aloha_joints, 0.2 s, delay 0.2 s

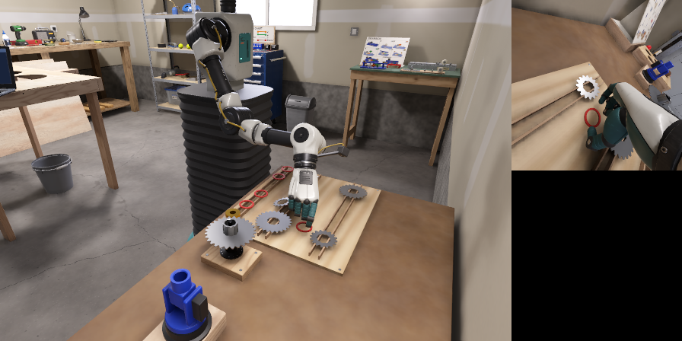R joints 33 14 62 -20 -75 62, 560 -449 815, 0 0 -100, 41 -91 0, 34, tips 15 13 112, 15 80 112, 6 44 74, -10 40 66, -21 39 60. Torso joints 359. Base. Camera 786 -1106 1300, -46 77 -44, 86 51 0
[0.570, 0.252, 1.077, -0.350, -1.304, 1.089, 0.35, 0.015, 0.013, 0.112, 0.015, 0.080, 0.112, 0.006, 0.044, 0.074, -0.010, 0.040, 0.066, -0.021, 0.039, 0.060, 0.359, 0.000, 0.000, 0.000]

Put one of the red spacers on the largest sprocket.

[0.532, 0.272, 1.108, -0.312, -1.273, 1.043, 0.21, 0.015, 0.023, 0.109, 0.016, 0.071, 0.110, 0.006, 0.043, 0.071, -0.010, 0.040, 0.063, -0.020, 0.039, 0.056, 0.359, 0.000, 0.000, 0.000]
